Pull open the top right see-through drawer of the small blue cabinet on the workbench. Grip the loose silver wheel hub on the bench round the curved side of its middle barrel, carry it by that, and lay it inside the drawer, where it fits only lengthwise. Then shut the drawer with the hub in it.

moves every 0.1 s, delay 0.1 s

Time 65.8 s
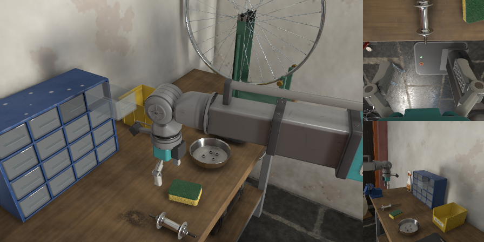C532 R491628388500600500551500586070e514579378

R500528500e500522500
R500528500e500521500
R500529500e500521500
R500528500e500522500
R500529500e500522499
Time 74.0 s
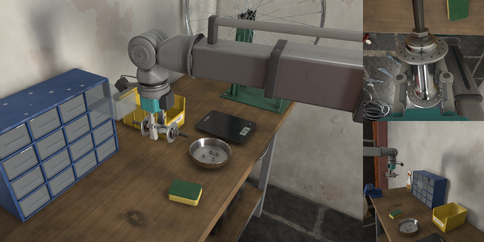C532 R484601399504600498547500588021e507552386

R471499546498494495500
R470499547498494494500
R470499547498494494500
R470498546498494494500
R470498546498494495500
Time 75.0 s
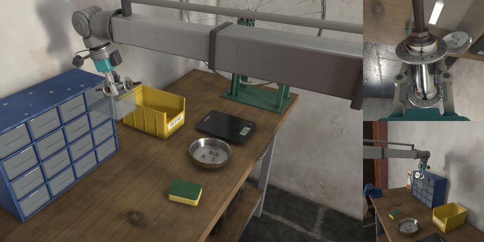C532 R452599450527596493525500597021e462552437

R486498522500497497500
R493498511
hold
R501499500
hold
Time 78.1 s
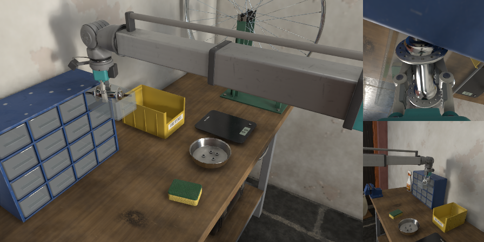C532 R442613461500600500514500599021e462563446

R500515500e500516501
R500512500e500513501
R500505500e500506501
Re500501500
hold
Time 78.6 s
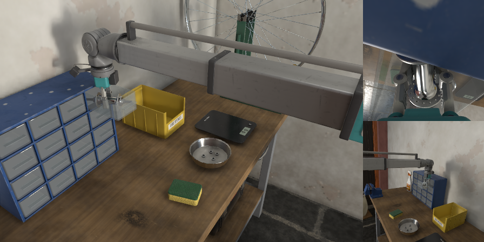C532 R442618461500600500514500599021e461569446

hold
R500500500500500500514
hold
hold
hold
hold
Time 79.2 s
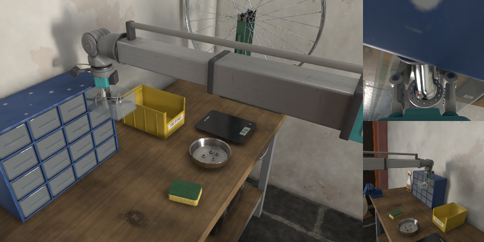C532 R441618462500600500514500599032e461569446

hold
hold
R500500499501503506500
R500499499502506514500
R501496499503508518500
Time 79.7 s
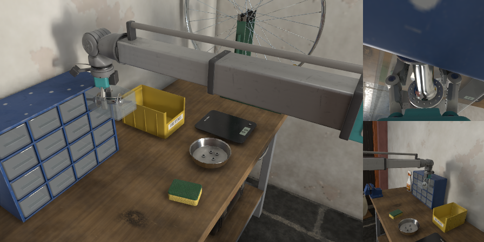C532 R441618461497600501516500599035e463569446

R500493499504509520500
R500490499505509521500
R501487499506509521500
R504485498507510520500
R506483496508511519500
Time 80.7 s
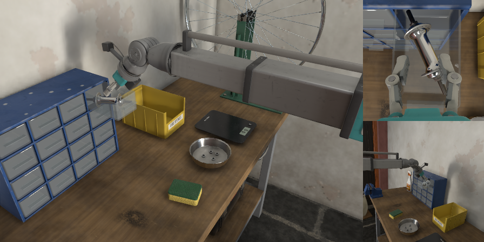C532 R449604456439571535551500586035e499569424

R533504479498504497500
R521513487494502491500
R508519495491501486500
R500515499493500488500
hold
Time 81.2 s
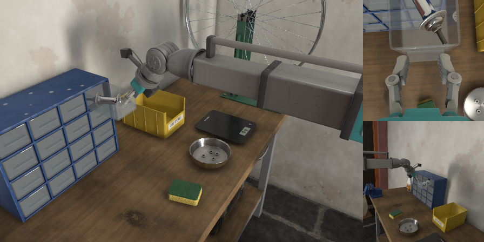C532 R463607448449578535556500583035e508569415

hold
R501500500
hold
R494500504499500500500
R487500508
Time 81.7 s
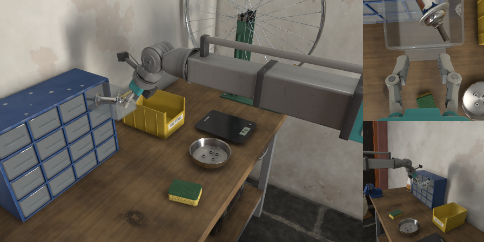C532 R463609448452581533556500583035e506569417

R479500514
R472500518
R468500521
R467500522
R468500521
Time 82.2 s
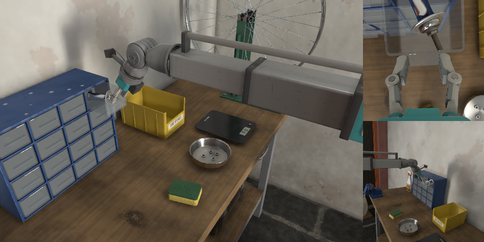C532 R451609456452582532556500583035e494569425

R470499520
R477499515
R485500510
R490499507
R491499506
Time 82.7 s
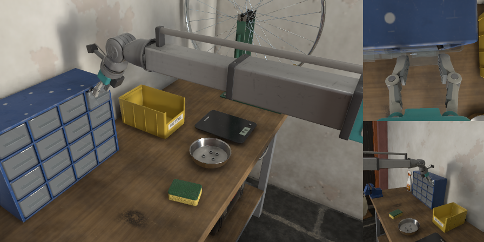C532 R437609465452582532556500583035e480569434

R494500504
R495500503
hold
hold
hold
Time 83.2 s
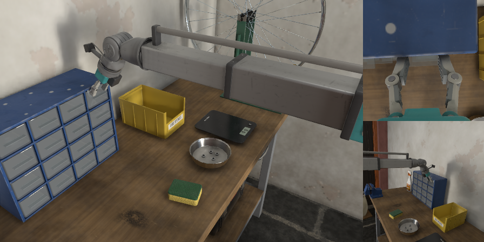C532 R435609466453582532556500583035e478569436

R506500496501501501534
R517500489
R532499479
R540499473
R535500477
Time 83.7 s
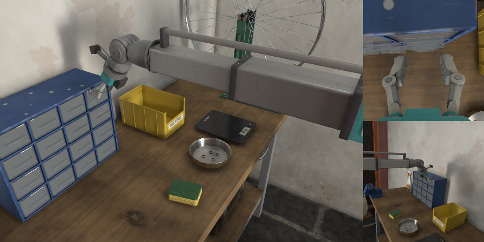C532 R442609461452582533556500583044e486569430

R524500484
R512500492
hold
hold
hold
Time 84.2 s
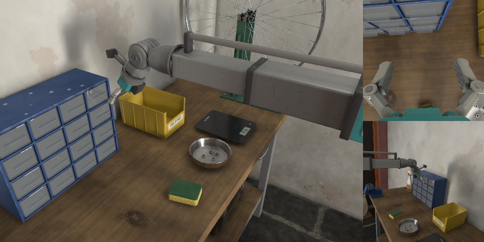C532 R454609454452581533556500583070e497569423

hold
hold
hold
hold
hold
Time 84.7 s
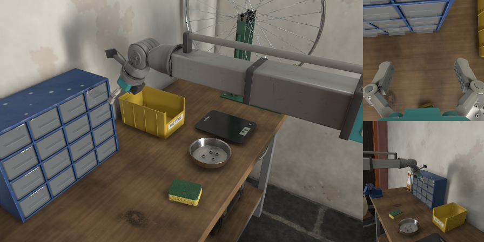C532 R453609454452581533556500583070e497569423

hold
hold
hold
hold
hold
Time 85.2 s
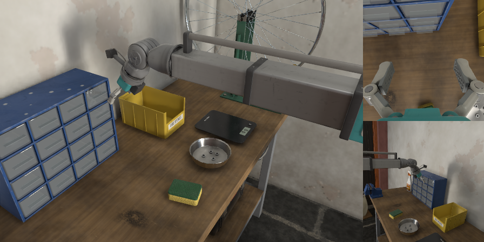C532 R453609454452581533556500583070e497569423

done
